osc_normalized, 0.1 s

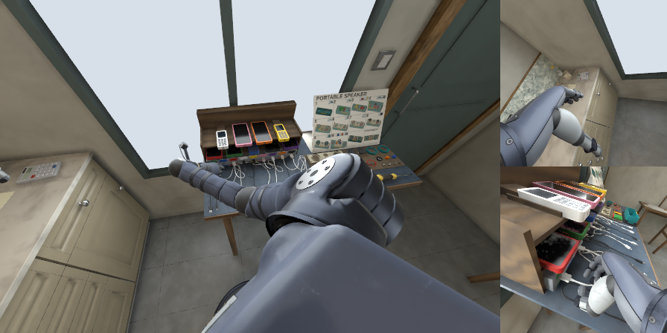R 560 -373 24, 28 -30 -91, -66 -75 4, 8, tips 18 30 106, 18 64 108, 7 43 74, -10 40 66, -21 39 59. L 608 60 454, 0 0 -100, -100 0 0, 96, tips 15 12 123, 21 -106 124, 4 -106 125, -13 -107 122, -28 -104 102. Base. Head -53 50. Camera 98 -61 691, 39 -51 -76, -79 -61 0

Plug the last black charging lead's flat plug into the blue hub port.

[-0.036, 0.038, 0.020, 0.001, -0.001, 0.172, 0.84, 0.000, 0.000, 0.000, 0.000, 0.000, 0.000, 0.000, 0.000, 0.000, 0.000, 0.000, 0.000, 0.000, 0.000, 0.000, 0.000, 0.000, 0.000, 0.000, 0.000, 0.000, -1.00, 0.000, 0.000, 0.000, 0.000, 0.000, 0.000, 0.000, 0.000, 0.000, 0.000, 0.000, 0.000, 0.000, 0.000, 0.000, 0.000, 0.000, 0.000, 0.000, 0.000]
